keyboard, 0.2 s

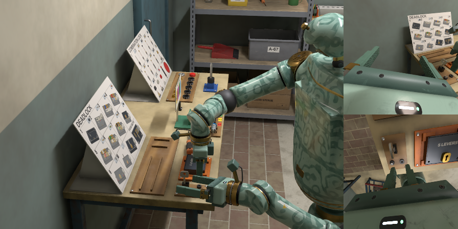R 90 900 1379, 0 100 1, 5 -1 100, 26. L 45 787 1145, -91 7 41, 41 30 86, 110. Base. Camera 966, 0 44 90, 100 1 0

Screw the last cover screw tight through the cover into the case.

R> a3 f13 s16 q14
